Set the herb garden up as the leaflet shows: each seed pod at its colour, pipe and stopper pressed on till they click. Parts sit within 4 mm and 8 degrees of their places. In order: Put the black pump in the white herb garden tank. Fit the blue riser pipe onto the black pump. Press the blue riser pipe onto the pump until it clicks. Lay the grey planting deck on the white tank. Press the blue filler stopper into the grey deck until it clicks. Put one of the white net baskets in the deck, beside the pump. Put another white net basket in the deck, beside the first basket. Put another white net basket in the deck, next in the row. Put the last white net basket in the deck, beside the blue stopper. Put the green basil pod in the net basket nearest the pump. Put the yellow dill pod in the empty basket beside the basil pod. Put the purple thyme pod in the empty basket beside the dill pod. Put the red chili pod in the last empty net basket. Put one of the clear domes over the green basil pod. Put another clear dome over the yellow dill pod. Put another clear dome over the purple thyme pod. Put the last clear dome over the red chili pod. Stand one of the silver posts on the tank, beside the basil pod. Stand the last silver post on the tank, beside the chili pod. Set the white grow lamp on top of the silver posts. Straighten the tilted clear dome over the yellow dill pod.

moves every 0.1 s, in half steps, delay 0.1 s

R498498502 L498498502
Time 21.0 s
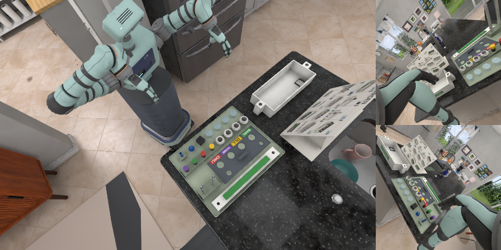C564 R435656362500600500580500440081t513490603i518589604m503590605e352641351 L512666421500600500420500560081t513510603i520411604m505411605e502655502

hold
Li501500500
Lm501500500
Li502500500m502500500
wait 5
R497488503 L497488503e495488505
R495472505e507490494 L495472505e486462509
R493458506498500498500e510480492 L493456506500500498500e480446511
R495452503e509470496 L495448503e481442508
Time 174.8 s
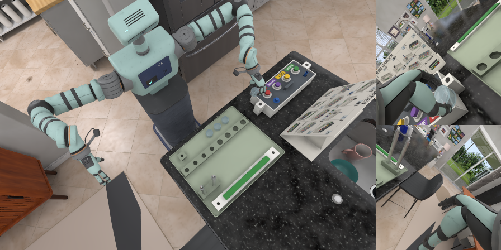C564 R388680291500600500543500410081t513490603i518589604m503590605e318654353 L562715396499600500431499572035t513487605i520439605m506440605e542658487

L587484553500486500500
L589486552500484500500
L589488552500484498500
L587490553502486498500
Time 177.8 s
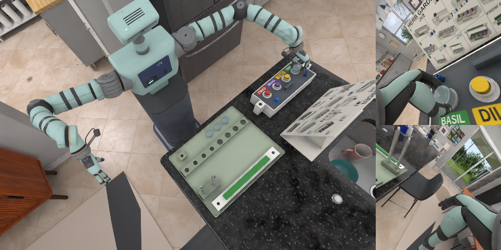C564 R388680291500600500543500410081t513490603i518589604m503590605e318653353 L622722431498600499411499545036t512488604i520439605m506440605e544664485

hold
Lt500493499i500504499
Lt500498500i500501500m500501500
L498496500500502500500t500501500i500499500m500499500
Lt500501500i500498500m500498500
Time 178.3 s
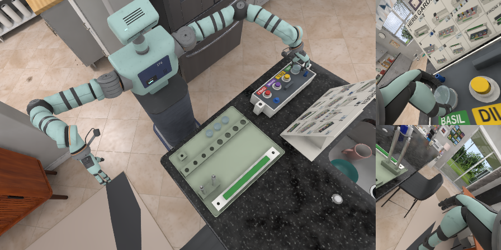C564 R388680291500600500543500410081t513490603i518589604m503590605e318653353 L622722431498600499411499545036t512488604i520439605m506440605e544664485

L498492502500502500500t500502500i500498500m500498500
L497470503t500502500i500498500m500497500
L494448499t500505500i500493500m500493500
L482440492500504500500t500508500i500489500m500489500
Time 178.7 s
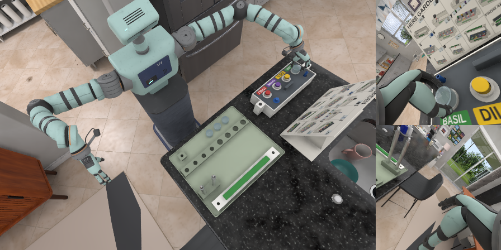C564 R388680291500600500543500410081t513490603i518589604m503590605e318653353 L622719431498600499412498547041t512490604i520437605m506437605e544663485

L463446481500508500500t500505500
L438470466500510500500m500494500
L419492456500514500500
L412504452500516500500t501500500
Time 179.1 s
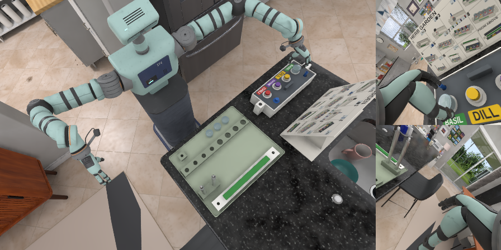C564 R388680291500600500543500410081t513490603i518589604m503590605e318653353 L614710426498600499414499551057t512496605i520426606m506426605e542659489

L409508450500516500500
L409508448498514500500
L409508448498514500500
L409508448500516500500
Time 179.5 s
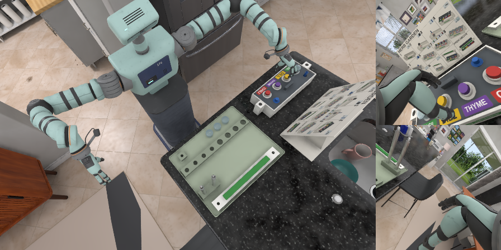C564 R388680291500600500543500410081t513490603i518589604m503590605e318653353 L595711415499600499420500561058t513496605i520426606m506425605e539657492

L409508450500514502500e505496485
L411510450500514502500
L411510448500514500500
L409512450498512500500
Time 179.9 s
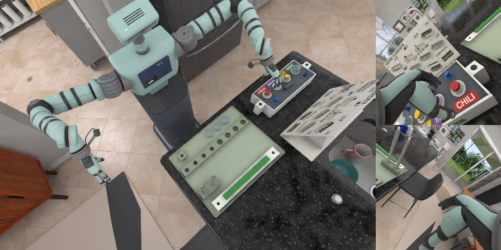C564 R388680291500600500543500410081t513490603i518589604m503590605e318653353 L575714403499600500428500569058t513496605i520426606m506425605e540657490

L412516452498510502500
L414520451500512502500
L414522451500514500500
L414524451500514500500
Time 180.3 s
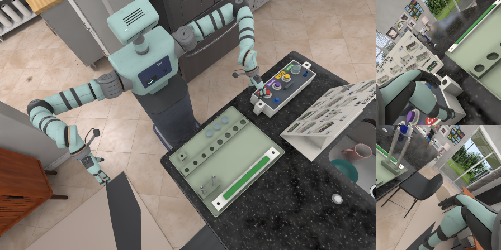C564 R388680291500600500543500410081t513490603i518589604m503590605e318653353 L556718391499600500434500575058t513496605i520426606m506425605e544659482

L414528451500516500500e515514435
L414528453500516500500e513520430
L417528455500514500500e511522426
L419526456498512500500e504522423
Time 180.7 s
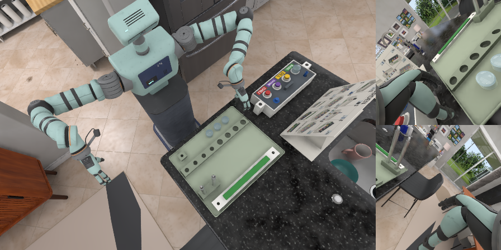C564 R388680291500600500543500410081t513490603i518589604m503590605e318653353 L537724379500600500443500582058t513496605i520426606m506425605e547664468

L424526459498512500500
L442518468500510500500
L463512479500506500500
L482504492
